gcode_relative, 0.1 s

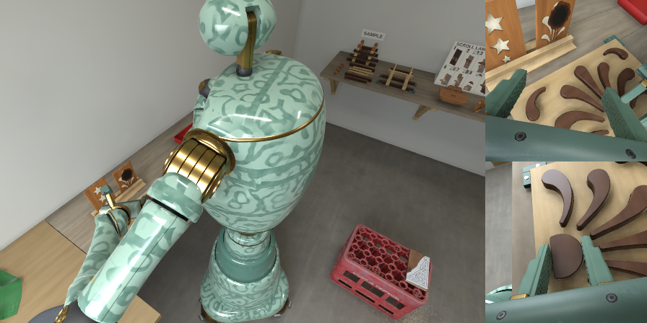R 282 85 829, 13 74 -66, 99 -17 0, 36. L 381 176 930, 47 -67 -58, -82 -58 0, 90. Base. Camera -159 528 1667, 25 -66 -71, -93 -38 3

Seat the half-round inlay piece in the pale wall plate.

T1 G91 G1 X0.9 Y-0.7 Z0.9 A-0.3 B-0.3 C0.0 S45.6
